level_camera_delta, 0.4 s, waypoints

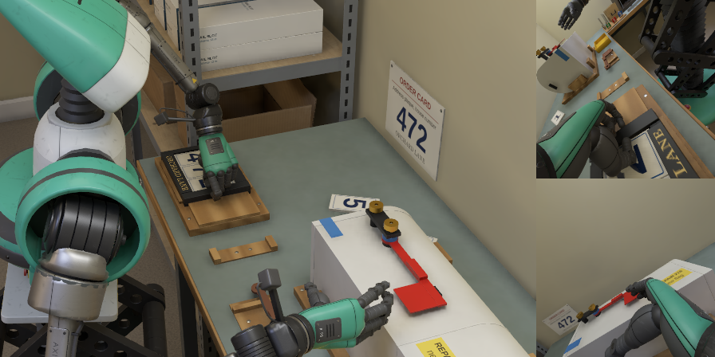R 118 905 1065, 19 28 94, 98 -10 -17, 96, tips 15 -12 123, 21 106 124, 4 106 125, -13 107 122, -28 104 102. L -132 1127 1654, -2 100 2, -35 -2 94, 10, tips 18 -30 105, 18 -64 106, 6 -45 62, -10 -43 56, -22 -42 51. Base. Camera 1157, 0 55 84, 100 1 0

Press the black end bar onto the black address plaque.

R502500502500500500500 L499496498499500501490t504472484i506528483m500500500r500500500l501501501 B500500500
